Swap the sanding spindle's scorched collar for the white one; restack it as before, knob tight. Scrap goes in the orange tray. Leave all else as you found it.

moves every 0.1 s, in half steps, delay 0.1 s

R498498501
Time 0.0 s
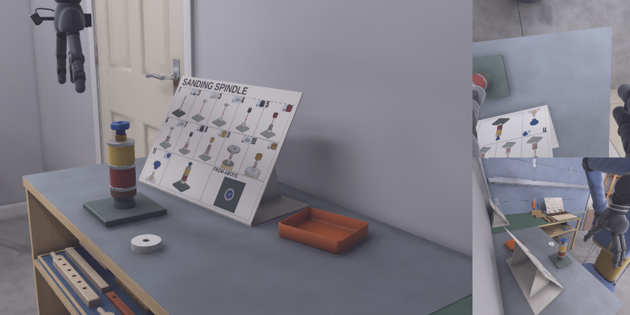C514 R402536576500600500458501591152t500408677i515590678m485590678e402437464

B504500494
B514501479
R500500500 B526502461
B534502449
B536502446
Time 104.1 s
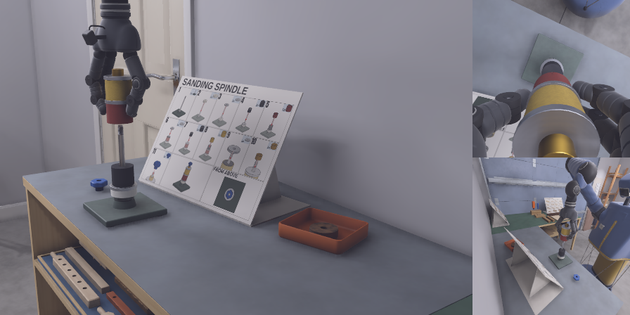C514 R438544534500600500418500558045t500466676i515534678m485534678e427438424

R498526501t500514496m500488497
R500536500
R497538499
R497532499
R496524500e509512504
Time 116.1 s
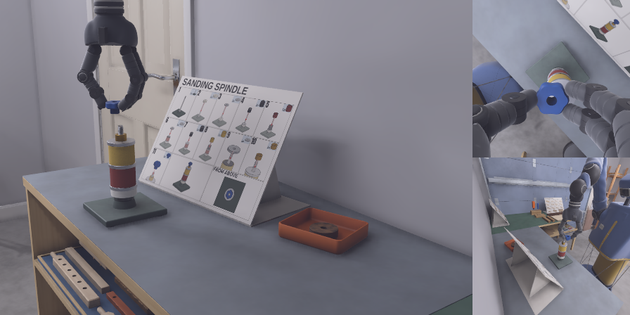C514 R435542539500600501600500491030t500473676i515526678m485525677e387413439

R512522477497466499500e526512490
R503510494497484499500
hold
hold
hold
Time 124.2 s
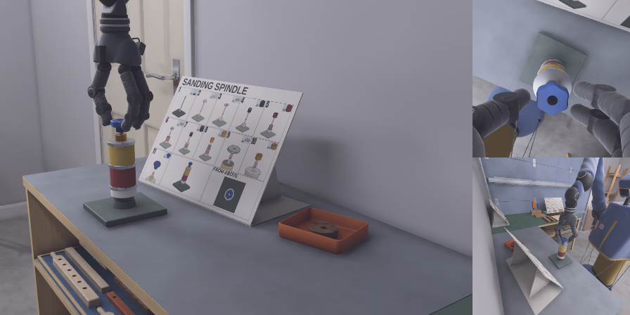C514 R438551534499600500588500453050t500463676i515536678m485535678e393415437

R498496501502426499500e470490519
R497496499500470500500
hold
Rt500501500i500498500m500499500
Rt500505500i500494500m500496500
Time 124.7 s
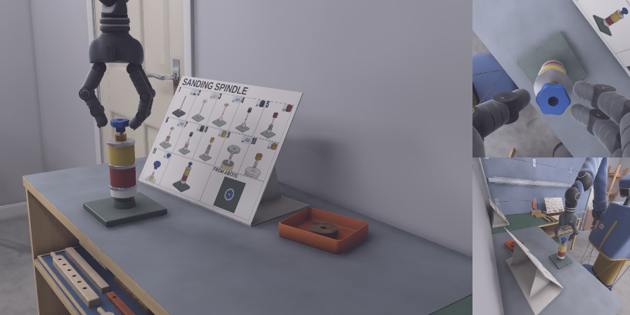C514 R438551534499600500600501494050t500463676i515536678m485535678e386413441

hold
Rt500505500i500494500m500496500
Rt500505500i500494500m500496500
Rt500505500i500494500m500496500
Rt500505500i500499499m500496500
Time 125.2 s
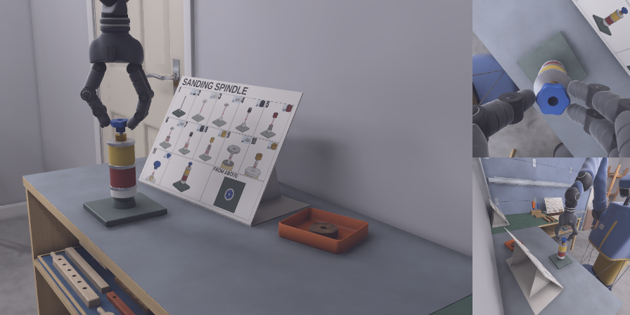C514 R438551534499600500600501494037t500470676i515528679m485530678e386413441

Rt500505500i500500499m500496500
Rt500501500i500498499m500500501
Rt500505498i500492498m500496499
Rt500509497i500489498m500492498
R498500501500530500500e531512485
R498498501500572500500t500509497i500490498m500492498
R498498501500596500500t500510497
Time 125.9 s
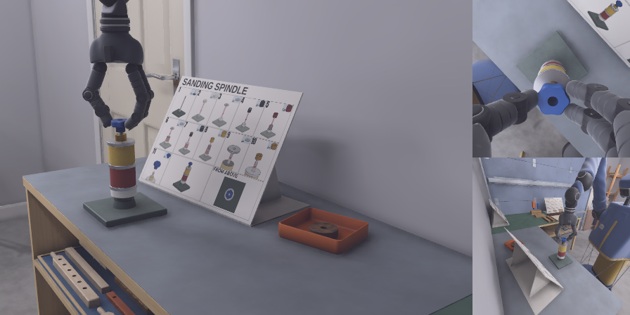C514 R438551534499600500598500478031t500474676i515527678m485527678e388413439

R498498501500604500500t500512496i500489497m500491497
R497498502498604501500t500514495i500488496m500490497
R497498499498604501500e546524483
R496498500500602500500
R496498500500604500500
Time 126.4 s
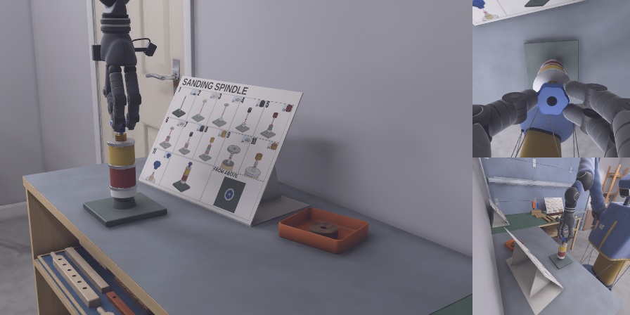C514 R438551534500600500537500407030t500474676i515526678m485526678e401419432

R496498500498604501500e542528490
R496498500498602501500
R496498500498602501500e541528491
R497498499498604501500
R496498500498604501500e540530494
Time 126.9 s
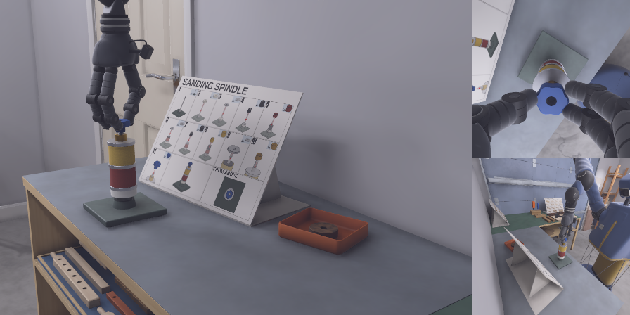C514 R438551534500600501444501417030t500473676i515525678m485525678e413426428

R496498500498604501500
R496498500498602501500e534530495
R496498500498600501500
R496498500498600501500e533528497
R496498500498598501500
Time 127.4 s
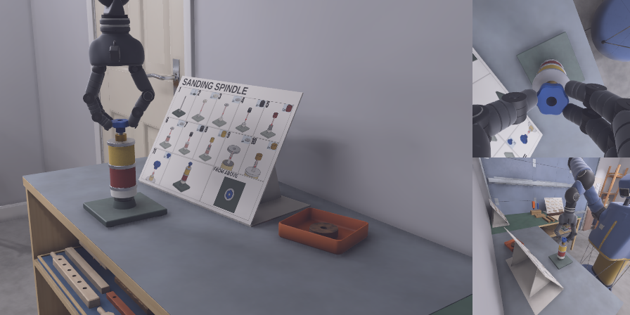C514 R438552534500600500400500499030t500473676i515525678m485525678e422434425

R496498500498598501500e530530497
R497498499500598500500
R496498500500598500500e529530498
R496498500499600503500
R496498500499598503500e526528501
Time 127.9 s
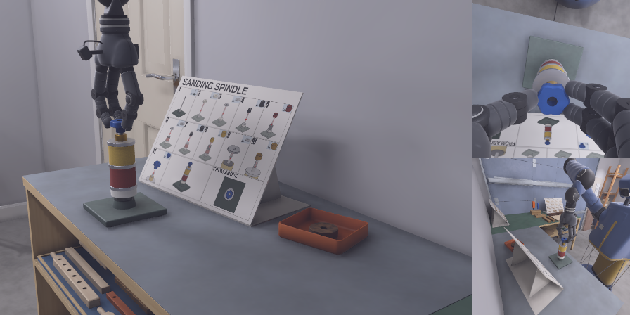C514 R438552534501600500439500580030t500474676i515526678m485526678e430441424

R496498500498598501500
R496498500498598501500
R498498501500598500500e523528501
R498498501500598500500
R498498501498596501500e520526503
